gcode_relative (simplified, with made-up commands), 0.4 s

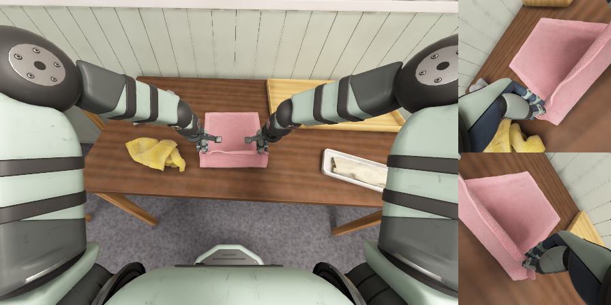R 504 -118 98, -23 0 -97, 97 7 -23, 0, tips 14 32 106, 19 44 106, 4 43 106, -11 38 102. L 502 94 99, -24 0 -97, -97 7 24, 0, tips 13 -34 105, 18 -45 106, 2 -44 104, -10 -38 102. Base. Head 0 55. Camera 127 0 623, 57 0 -82, 0 -100 0

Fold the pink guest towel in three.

T1 G91 G1 X30.9 Y0.2 Z-3.1 A0.0 B3.6 C0.0 S0.0
T2 G91 G1 X31.5 Y0.3 Z-2.9 A0.0 B3.1 C0.0 S0.0
